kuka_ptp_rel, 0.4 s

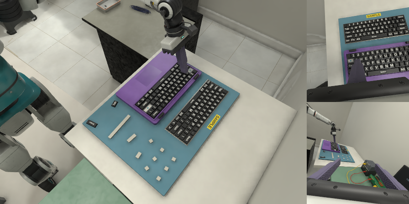R joints 6 29 28 129 -85 80 -49, 432 -206 1117, 54 82 -19, 83 -48 29, 128. L joints 67 81 -73 78 -91 64 -5, 500 575 904, 34 -1 -94, -3 -100 0, 0. Torso joints 379. Base. Camera 747 79 1559, -33 39 -86, 79 62 -2

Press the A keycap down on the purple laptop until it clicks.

R: PTP_REL {A1 0.16, A2 0.04, A3 -0.28, A4 -0.04, A5 -0.21, A6 -0.08, A7 0.11}
L: PTP_REL {A1 -1.03, A2 -0.48, A3 -0.41, A4 -0.75, A5 0.21, A6 -1.40, A7 -0.36}
